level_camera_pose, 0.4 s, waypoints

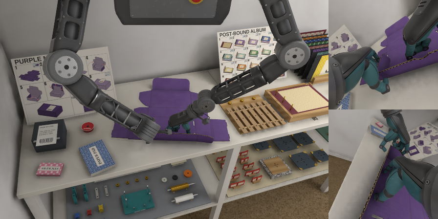R 79 892 836, -1 100 0, -100 -1 3, 52, tips 15 1 123, 15 91 125, 6 44 74, -10 40 66. L -54 870 828, -4 98 21, 20 21 -96, 33, tips 15 -13 110, 15 -80 111, 6 -44 74, -10 -40 66. Base. Camera 908, 2 66 75, 100 -3 0
R520723459499600500400499503052t500500500i500500500m500500500r500500500 L487717457496598521520521404033t500500500i500500500m500500500r500500500 B500500500

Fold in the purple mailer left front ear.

R522726459499600500400499503048t504502501i501497501 L492718458498598521513521403015t501494497i502521497
